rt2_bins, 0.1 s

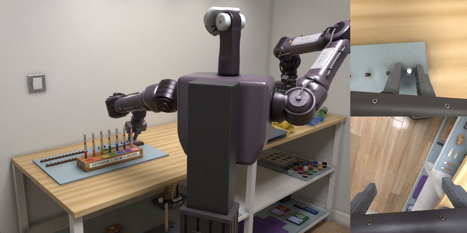R 490 -150 279, 0 0 -100, 0 100 0, 110. L 543 657 28, 31 42 -85, 81 -59 0, 22. Base. Camera -1082 -291 621, 89 38 -24, 39 -92 0

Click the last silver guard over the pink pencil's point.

0 128 128 128 128 128 128 0 129 128 128 128 128 128 254 128 128 128
